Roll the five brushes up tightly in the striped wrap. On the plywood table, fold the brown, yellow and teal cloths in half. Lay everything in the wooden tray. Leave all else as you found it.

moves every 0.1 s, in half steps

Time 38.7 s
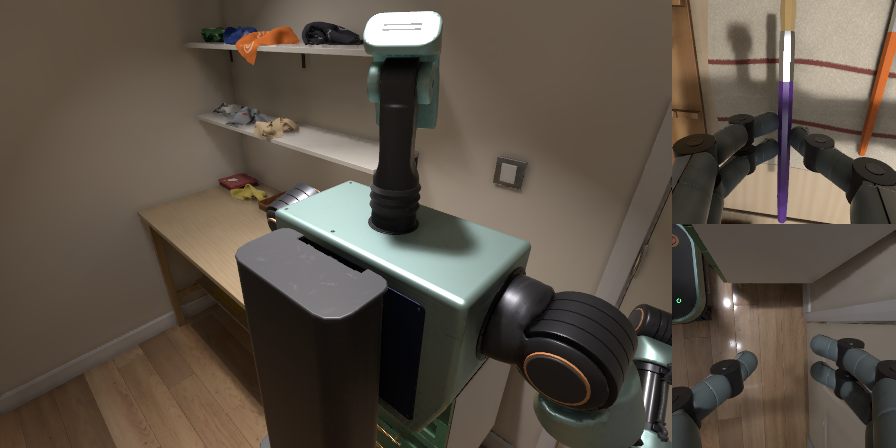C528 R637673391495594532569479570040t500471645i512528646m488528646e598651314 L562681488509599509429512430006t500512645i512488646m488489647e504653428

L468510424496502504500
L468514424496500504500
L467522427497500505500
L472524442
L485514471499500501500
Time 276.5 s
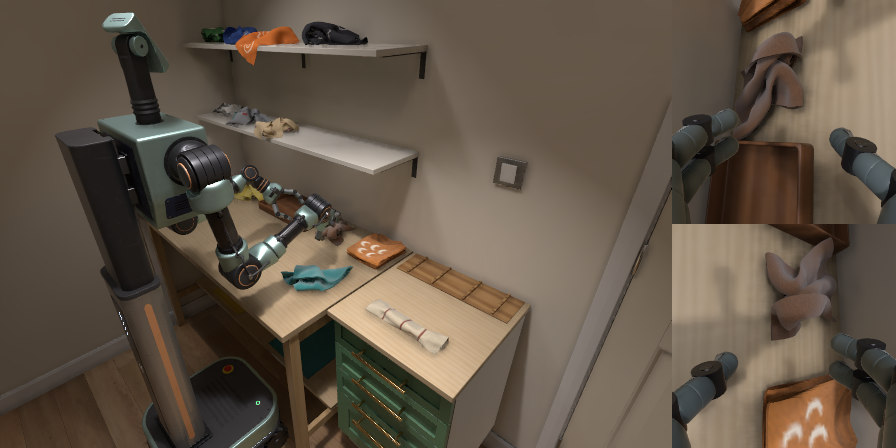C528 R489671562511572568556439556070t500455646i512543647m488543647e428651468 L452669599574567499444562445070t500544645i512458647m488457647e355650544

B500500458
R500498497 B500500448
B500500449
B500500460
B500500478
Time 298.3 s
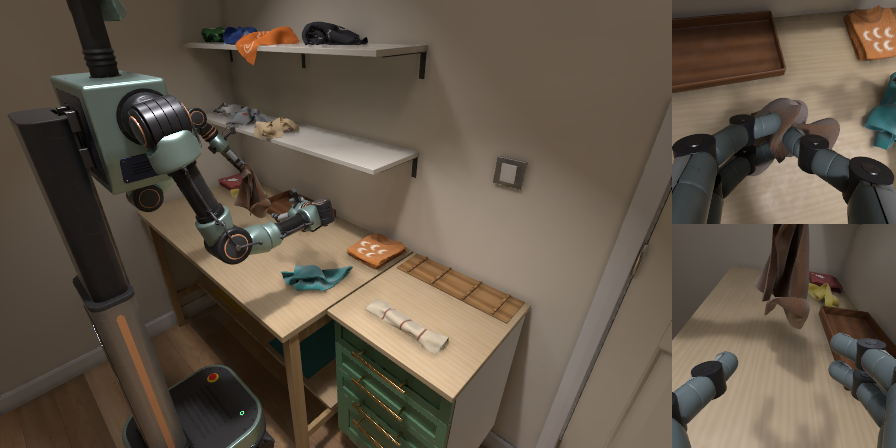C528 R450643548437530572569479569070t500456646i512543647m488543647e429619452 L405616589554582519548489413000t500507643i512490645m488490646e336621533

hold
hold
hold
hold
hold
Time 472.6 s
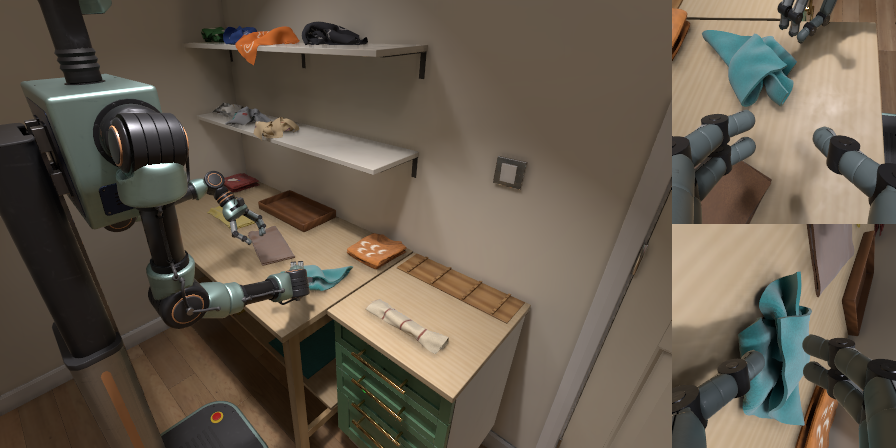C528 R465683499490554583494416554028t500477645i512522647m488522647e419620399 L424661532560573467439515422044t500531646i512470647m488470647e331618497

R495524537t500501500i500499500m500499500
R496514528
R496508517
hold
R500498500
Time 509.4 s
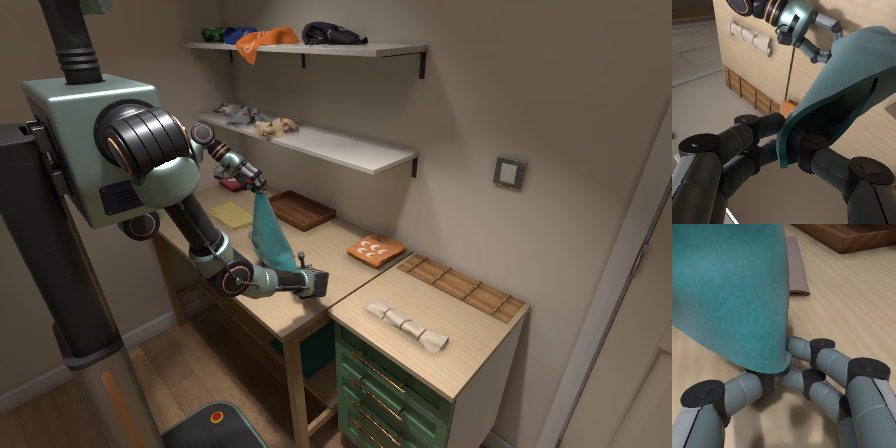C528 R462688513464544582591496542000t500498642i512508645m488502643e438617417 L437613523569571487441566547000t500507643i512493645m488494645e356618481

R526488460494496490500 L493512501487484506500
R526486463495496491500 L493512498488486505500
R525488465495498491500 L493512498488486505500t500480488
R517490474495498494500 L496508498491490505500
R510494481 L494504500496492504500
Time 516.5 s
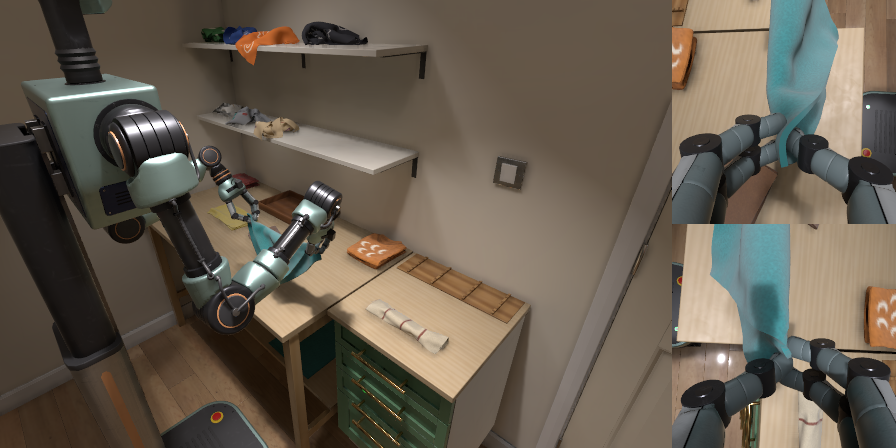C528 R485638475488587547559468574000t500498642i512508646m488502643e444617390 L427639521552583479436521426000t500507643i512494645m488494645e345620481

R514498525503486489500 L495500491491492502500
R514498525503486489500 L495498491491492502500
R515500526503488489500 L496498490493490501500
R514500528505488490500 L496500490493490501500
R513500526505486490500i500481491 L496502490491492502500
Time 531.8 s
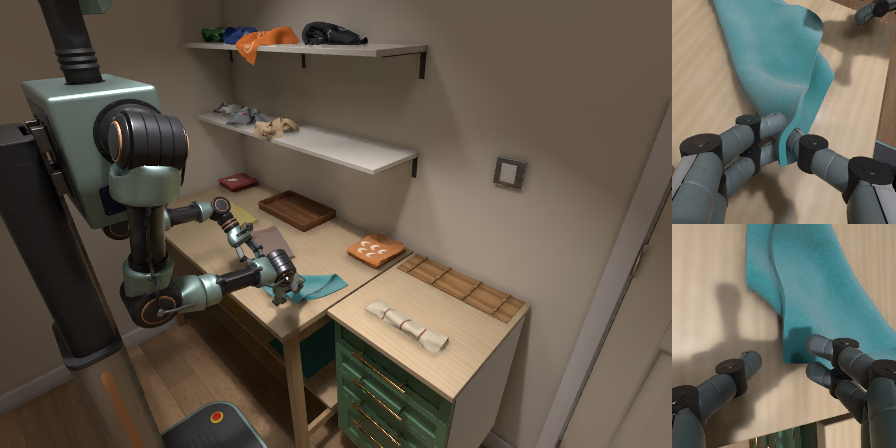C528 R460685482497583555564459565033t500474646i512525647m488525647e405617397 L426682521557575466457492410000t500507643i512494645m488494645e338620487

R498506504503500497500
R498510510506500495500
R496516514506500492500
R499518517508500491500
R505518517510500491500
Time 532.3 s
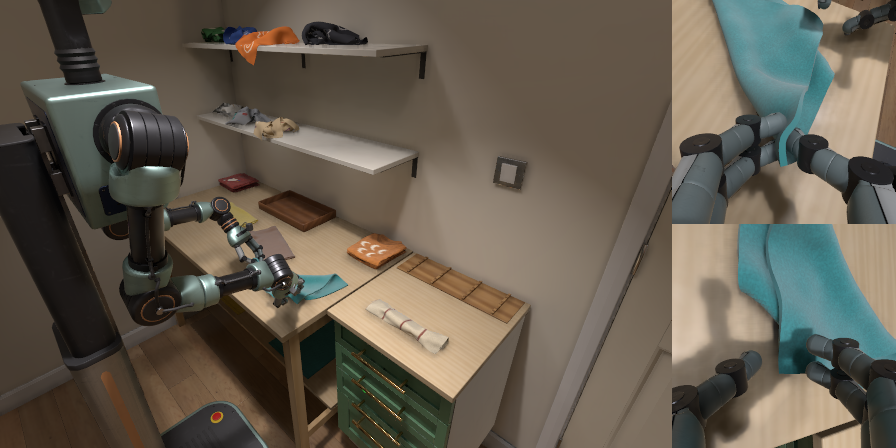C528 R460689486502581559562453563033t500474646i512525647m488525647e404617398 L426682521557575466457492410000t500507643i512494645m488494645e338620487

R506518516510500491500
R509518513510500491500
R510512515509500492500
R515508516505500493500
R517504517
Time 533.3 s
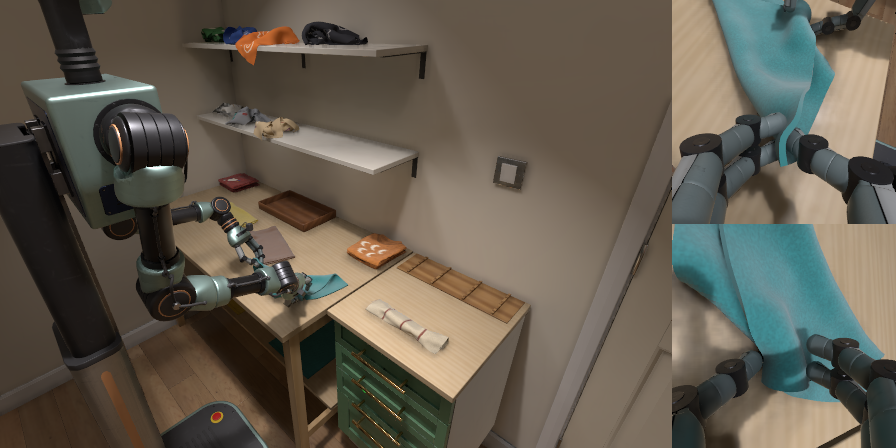C528 R466694494508575566558443558033t500475646i512525647m488525647e410619403 L426682521557575466457492410000t500507643i512494645m488494645e338620487

Rt500499499
hold
Rm500501500
R497498497501500499500
R495498494503500497500i500501500
R489496488504500496500
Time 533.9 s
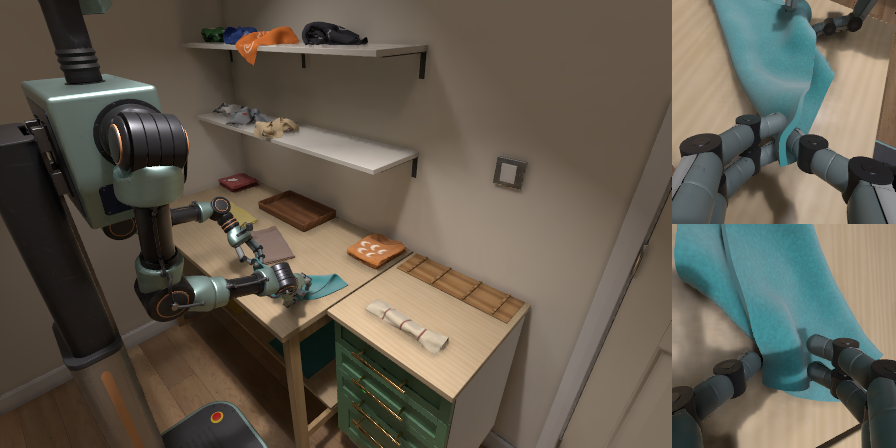C528 R465693493509574567557441557035t500474645i512525647m488525647e410618402 L426682521557575466457492410000t500507643i512494645m488494645e338620487

R485494486504500496500
R482496486504500496500
R482496489
R479500495
R479500500t500500501
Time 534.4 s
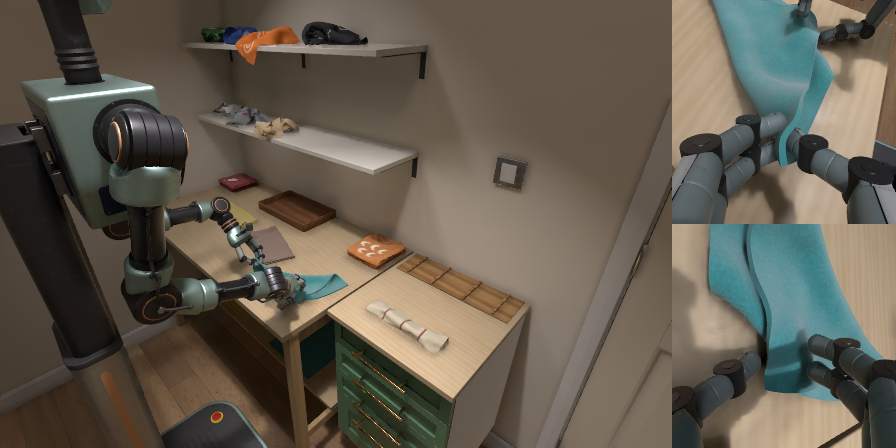C528 R461693491511572568556439556035t500474645i512526647m488525647e404617399 L426682521557575466457492410000t500507643i512494645m488494645e338620487

R484502501
R492500500
hold
R497498500
hold
hold
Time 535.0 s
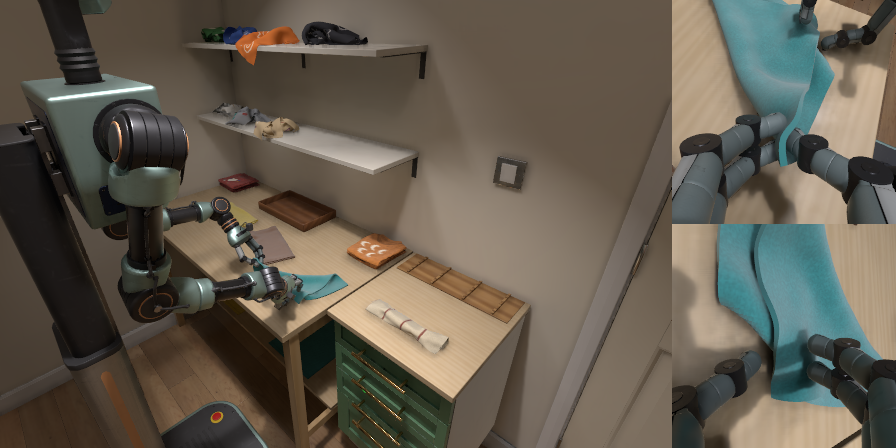C528 R459693491511572568556439556035t500474646i512526647m488525647e403617400 L426682521557575466457492410000t500507643i512494645m488494645e338620487

R500498500503500500500t500498500i500501500m500501500
R501498501503498500500t500496500i500503500m500503500
R502498506504496502500m500504500
R504496510507496502500t500496500
R509498510504496502500
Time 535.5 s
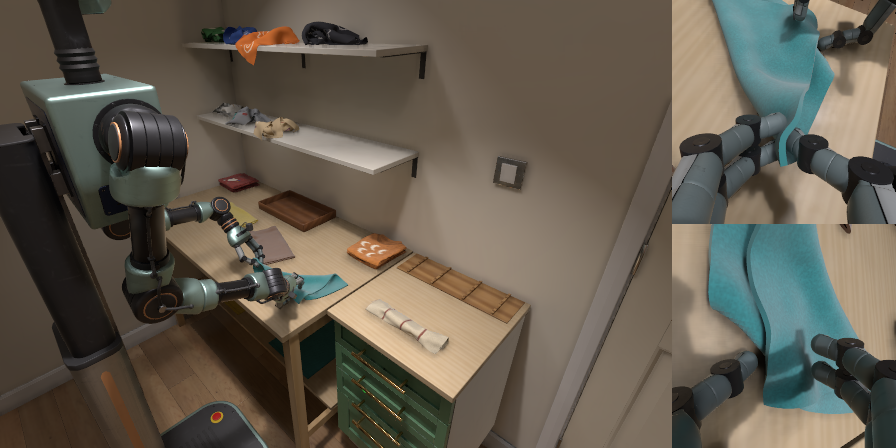C528 R460693493508570571555437555041t500471646i512529647m488529647e405617400 L426682521557575466457492410000t500507643i512494645m488494645e338620487

R513498512t500497500
R516500512
R516500509
R518498502i500501499
R519498497i500500499m500499499
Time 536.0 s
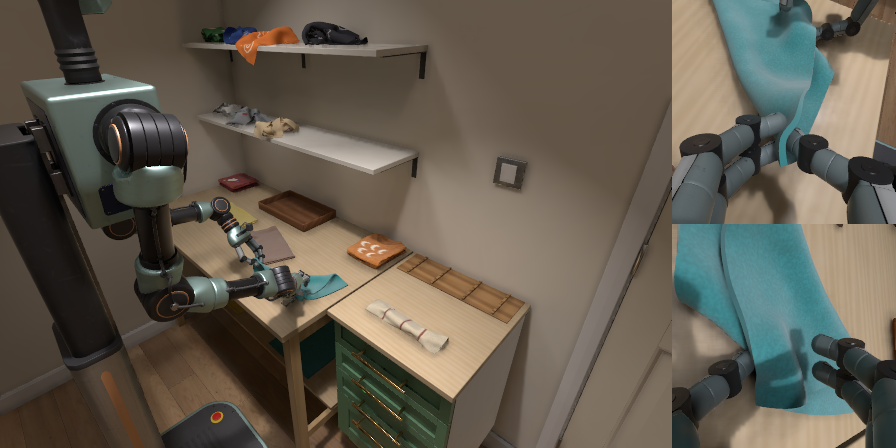C528 R464693496507570571555438555042t500469645i512529647m488529647e410618402 L426682521557575466457492410000t500507643i512494645m488494645e338620487

R517494495t500499500
R514490495501500499500m500499500
R510490496t500504500i500498500m500497500
R504492499t500508498i500495499m500495499
Rt500501500i500499500m500499500
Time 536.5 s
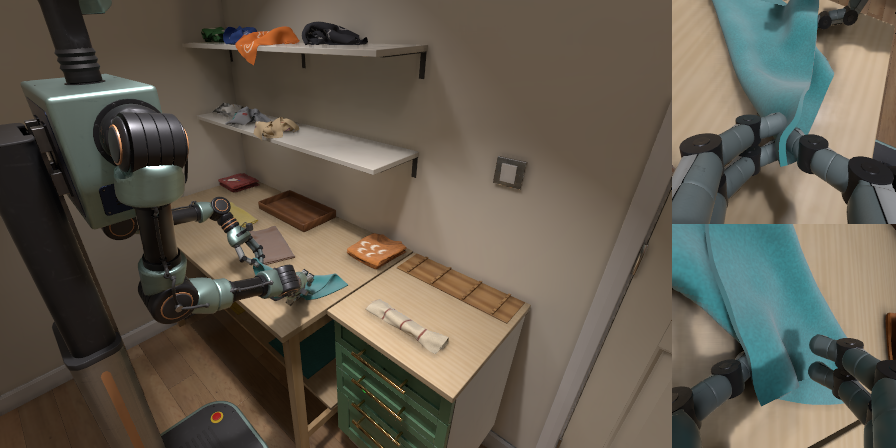C528 R468691495508569572555437555035t500473645i512526646m488525646e412619401 L426682521557575466457492410000t500507643i512494645m488494645e338620487

Rt500499500m500502500
Rt500497501i500502501
hold
Rm500500501
R499496499t500501500
R497494497t500503500i500497500m500497500
R497490497i500497499
R496488496t500503500i500497500m500496500
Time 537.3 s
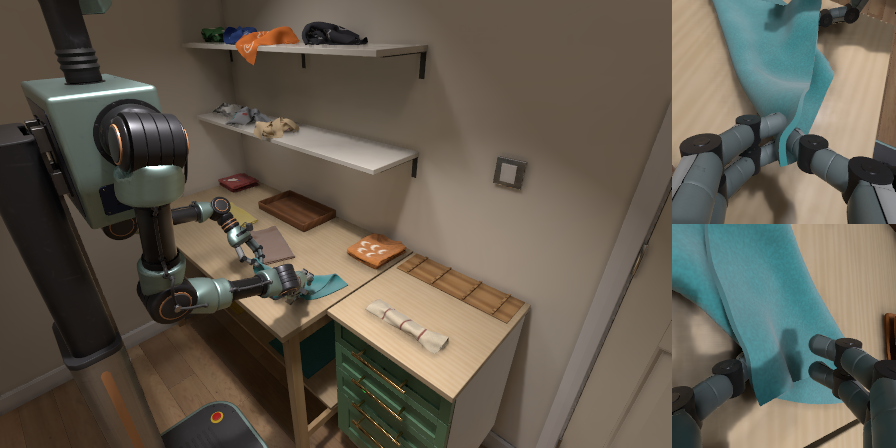C528 R467690495508569572555437555036t500473645i512526647m488526647e411619401 L426682521557575466457492410000t500507643i512494645m488494645e338620487

R496490496i500498500m500498500
R496494496t500505499i500496499m500495499
Rt500502500i500499500m500499500
R496498496t500503499i500498499m500497499
R496498496t500502501i500498501m500498501
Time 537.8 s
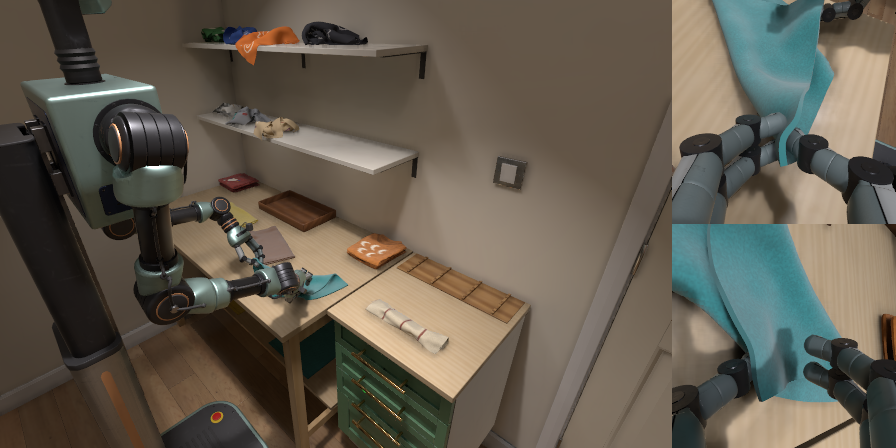C528 R467689494508569572555437555029t500477645i512523646m488522646e410619400 L426682521557575466457492410000t500507643i512494645m488494645e338620487

R496498496t500504500i500496500m500496500
R496498496i500496501m500496501
R496500496t500505500i500495500m500495500
R496500496i500495500m500495500
R496498496t500504501i500495500m500494500
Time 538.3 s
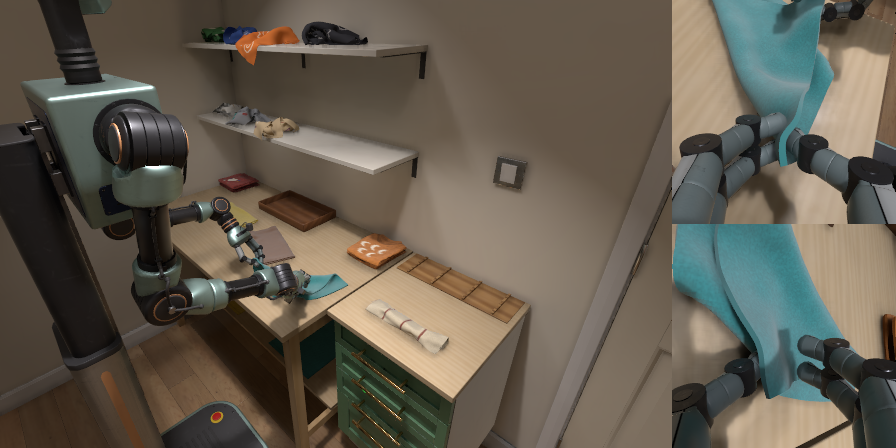C528 R466689494508569572555437555017t500482645i512517647m488517647e409618399 L426682521557575466457492410000t500507643i512494645m488494645e338620487

R496498496t500504500i500495500m500495500
R497500497t500504500i500495500m500496500
Rt500504499i500497499m500497499
R499498499t500502500i500498500m500499500
Rt500503499i500498499m500497499
Rt500505498i500496499m500495498
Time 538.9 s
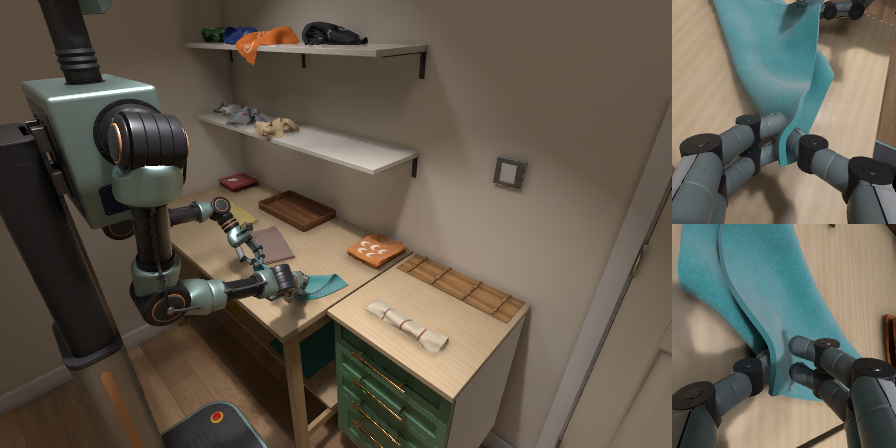C528 R465689493508569572555437555006t500488645i512511646m488511647e409618399 L426682521557575466457492410000t500507643i512494645m488494645e338620487

R497500497t500508497i500494498m500493498
Rm500494498
hold
Rt500504499
Rt500502499i500498499m500497499
Rt500504499m500496499
Rt500511495i500491497m500490496
Rt500520489i500485493m500483492
Rt500522487i500483492m500481491
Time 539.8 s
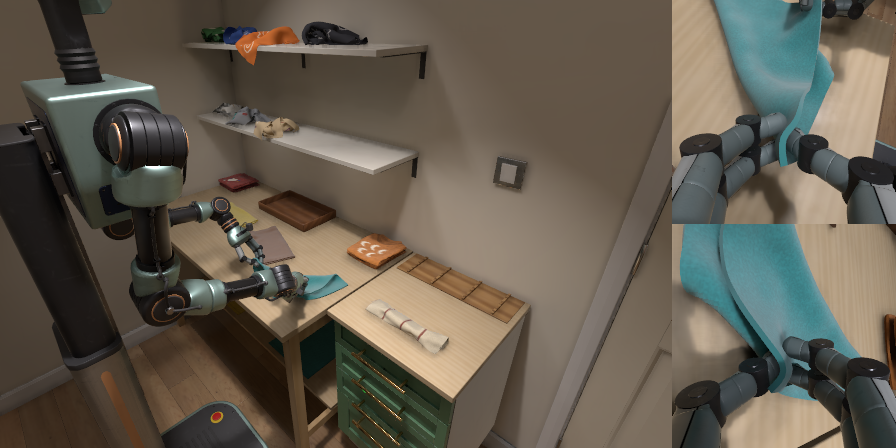C528 R465689493508569572555437555000t500493644i512507645m488507646e409618399 L426682521557575466457492410000t500507643i512494645m488494645e338620487

Ri500483492
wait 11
R500496497500500503500 L499498499501500499500
R500494497 L500498497504502499500
R500490494498498504500 L502496496509502498500
R498488491495498507500 L503494497510502496500
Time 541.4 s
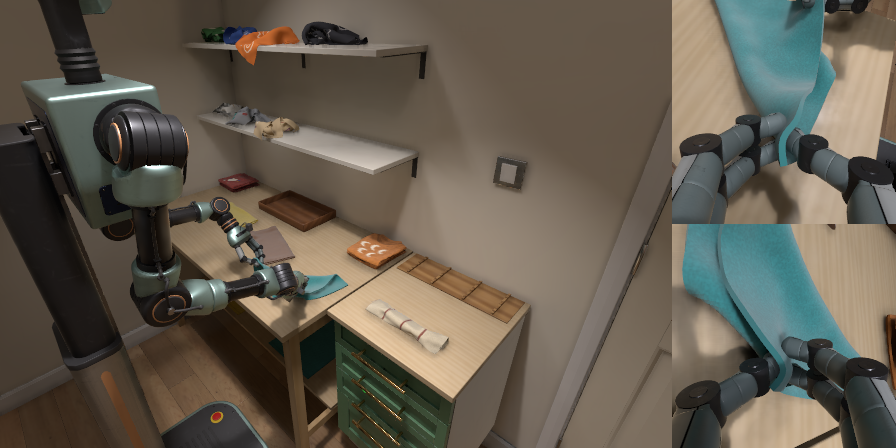C528 R465688492505570571556439556000t500493644i512506645m488506646e409618398 L427682521557576469456497411000t500507643i512494645m488494645e338620486

R499482490495498510500 L503490495514504495500
R499476487494498511500 L506486495519504494500
R501472486495496512500 L506484495520504493500
R499472487495496512500 L503484495519506494500
R499468487495498512500 L503480495519508494500
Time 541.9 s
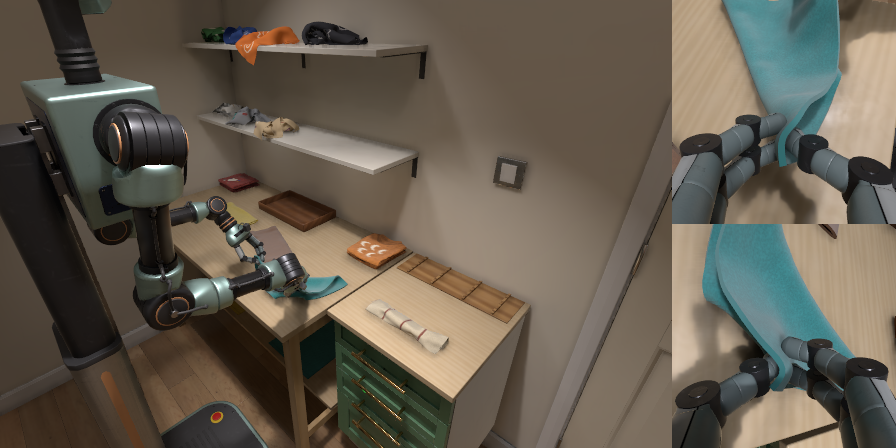C528 R465682489495574567561449561000t500493644i512506645m488506646e412619397 L428678520560577478451514414000t500507643i512494645m488494645e336619479

R498464486492498512500 L503474495519508494500
R498460486492496512500 L502470496519508494500
R496454487494496511500 L500466494519508494500
R495450486495498510500 L502462496516510494500
R492450485498498507500 L499460496513512496500
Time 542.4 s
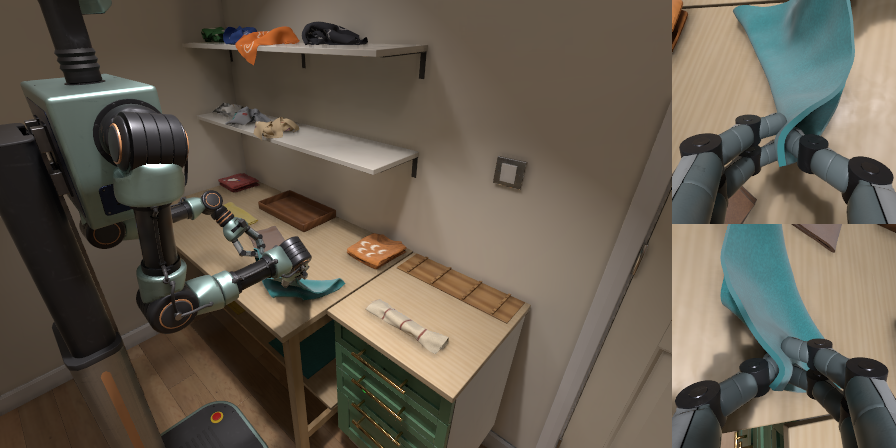C528 R464670485487577563564458565000t500493644i512506645m488506645e414619395 L429670520563577486446530422000t500507643i512494645m488494645e336619473

R492448488498498507500 L497454497510514499500
R494448490 L493452495507514499500
R495446491500500503500 L492448494506514498500
R492448491500500503500 L489448494506512498500
R492450491500500503500 L489448494504510499500
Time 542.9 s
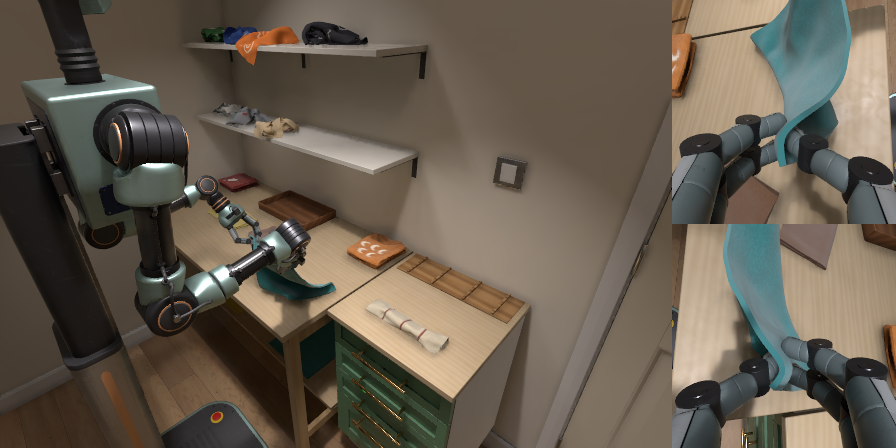C528 R463656483484577562565461565000t500493644i512506645m488506645e415619392 L427657519562577484437536431000t500507643i512494645m488494645e335618472

R493450493500498503500 L489448491504510499500
R495448491 L491446492
R495448491500500503500 L492448494501504499500
R493448493500500503500 L492448494
R495444494501498501500 L492446494499502499500
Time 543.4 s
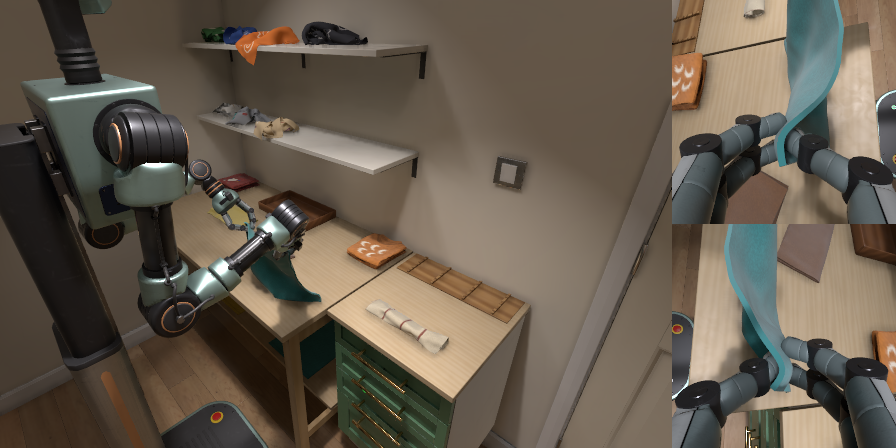C528 R461642481482577562566463566000t500493644i512506645m488506645e416619392 L425642517562577483435538435000t500507643i512494645m488494645e335618472

R495446494501498501500 L493446495
R495448494503498503500 L493448495497502497500
R495456494 L495454497
R498464494 L495464497
R497476497 L497476497497500500500
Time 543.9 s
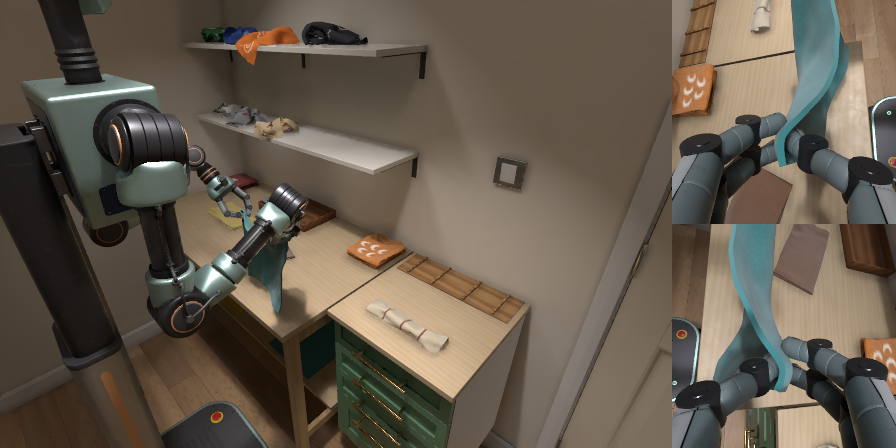C528 R461631480480576562565463566000t500493644i512506645m488506645e421619391 L424631516563575481435538435000t500507643i512494645m488494645e335619476

R497484497503500500500 L497484497
hold
hold
L499498499
hold
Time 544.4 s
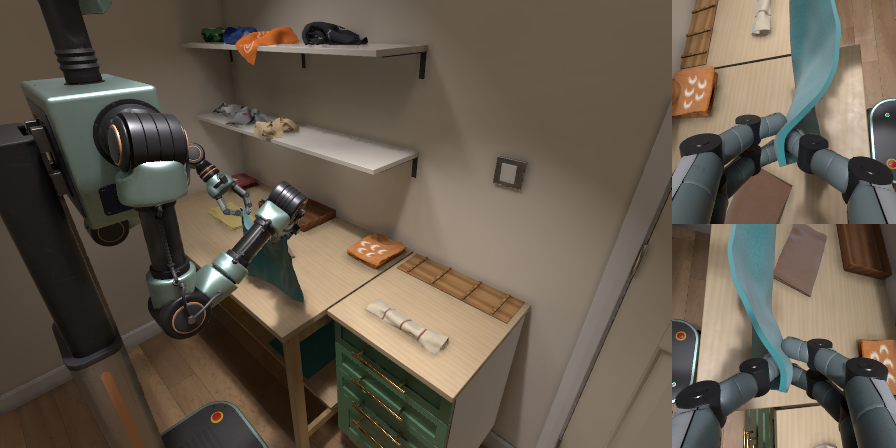C528 R460630480480575563565462566000t500493644i512506645m488506645e422619391 L424630516563575480435537434000t500507643i512494645m488494645e336619477

hold
hold
hold
hold
hold
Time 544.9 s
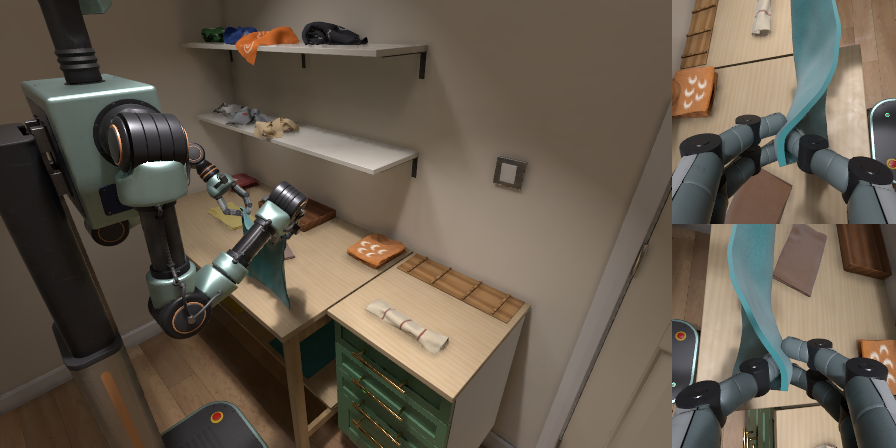C528 R460630480480575563565462566000t500493644i512506645m488506645e422619391 L424630516563575480435537434000t500507643i512494645m488494645e336619477

hold
hold
hold
hold
hold
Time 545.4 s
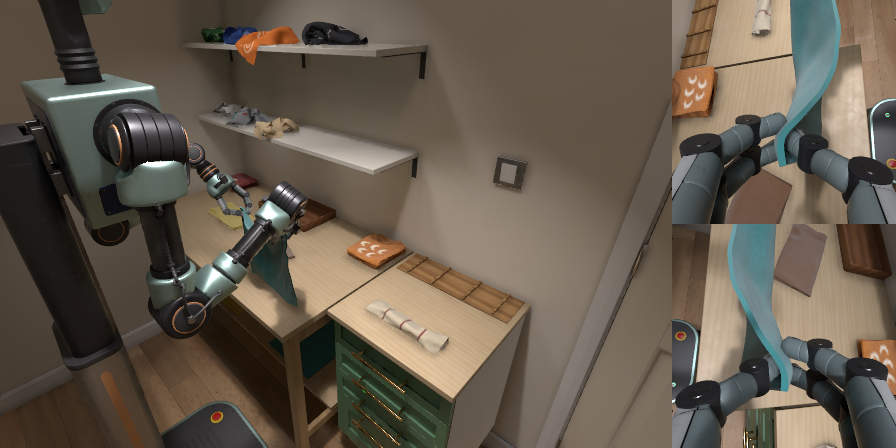C528 R460630480480575563565462566000t500493644i512506645m488506645e422619391 L424630516563575480435537434000t500507643i512494645m488494645e336619477

hold
hold
hold
hold
hold
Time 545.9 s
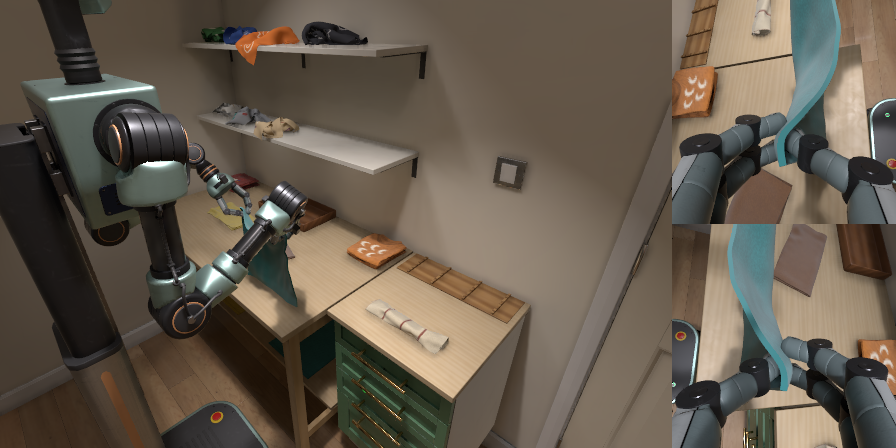C528 R460630480480575563565462566000t500493644i512506645m488506645e422619391 L424630516563575480435537434000t500507643i512494645m488494645e336619477

R499502499 L499502499
R499506499 L497508500
R500514497499500499500 L496514501501500499500
R503522497 L496522501503500500500
R501528499499502499500 L497528503
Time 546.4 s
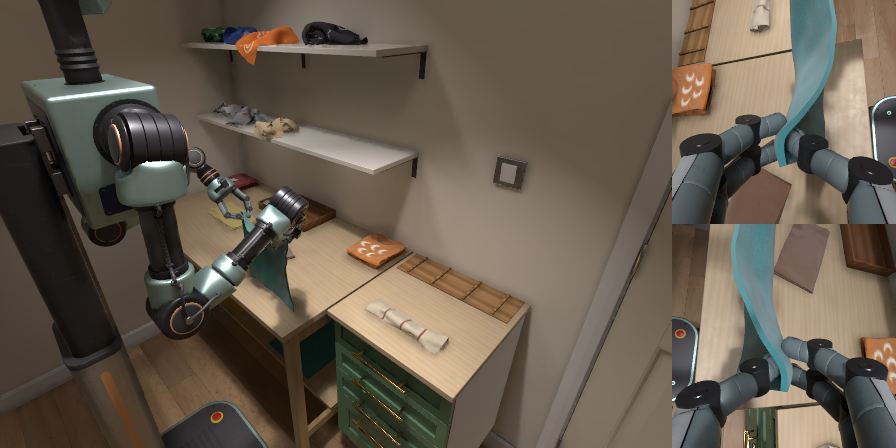C528 R461633480480575563565462566000t500493644i512506645m488506645e421619390 L424633517563575481435538434000t500507643i512494645m488494645e334619477

R506530500 L501530504501498501500
R508530506497500500500 L505530509500498503500
R512528511497500500500 L511528512500500503500
R515524514496500501500 L515524516500500503500
R517522517496502501500 L517522517498498504500
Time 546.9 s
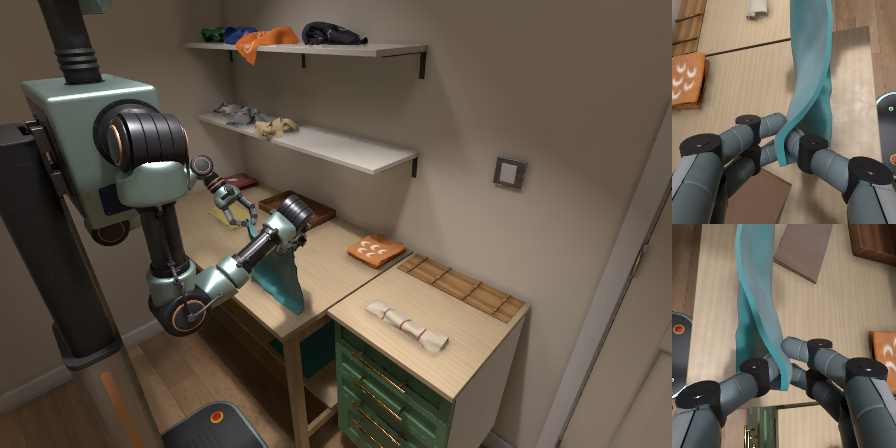C528 R464642482480577560566465566000t500493644i512506645m488505645e421619393 L426642520561577481434536434000t500507643i512494645m488494645e336619478

R517522517496502501500 L517522517498498504500
R516522515496500501500 L516522515498500504500
R515522516496500501500 L515522516498500504500
R515524516496502501500 L515524516498500504500
R516524515496502501500 L515524516498500504500
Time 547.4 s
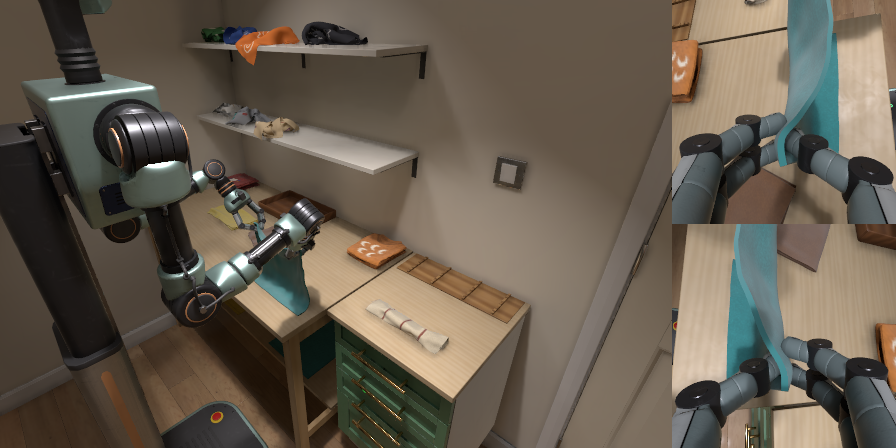C528 R469649487480579557567469567000t500493644i512506645m488505645e425620399 L431649525557579479433531433000t500507643i512494645m488494645e341620482

R516524515494500502500 L516522515498498504500
R516524515494500502500 L516522515500498506500
R516524515494500502500 L516524515498500507500
R515522516494502502500 L516524515497500505500
R515522516494502502500 L515524516497498505500
